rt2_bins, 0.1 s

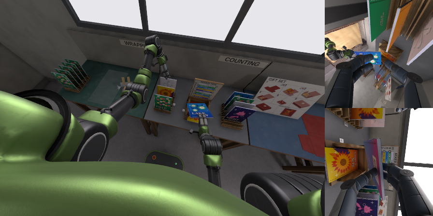R 430 -155 1040, 96 18 -21, 19 12 97, 0, tips 0 -10 144, 12 8 146, -12 7 147. L 667 123 1100, -50 -52 -69, 81 -1 -58, 25, tips 0 22 146, 12 -21 147, -12 -21 147. Base. Camera 95 17 1693, 45 12 -88, 25 -97 0

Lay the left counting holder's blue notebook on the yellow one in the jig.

0 127 126 125 130 128 123 255 128 128 128 128 128 128 128 127 127 138 129 123 149 110 122 203 128 128 128 128 128 128 128 128 128 128 128 128
